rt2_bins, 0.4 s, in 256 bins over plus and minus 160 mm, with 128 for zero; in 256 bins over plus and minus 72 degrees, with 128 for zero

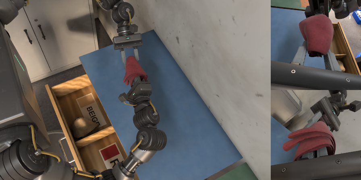R 506 -10 1049, 20 98 -1, 36 -7 93, 6. L 511 18 1043, -18 -83 -53, -98 21 1, 37. Base. Camera 242 -523 1926, 23 43 -87, 91 -42 4

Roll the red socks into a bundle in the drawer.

0 128 128 128 128 128 128 195 128 128 128 128 128 129 196 128 128 128
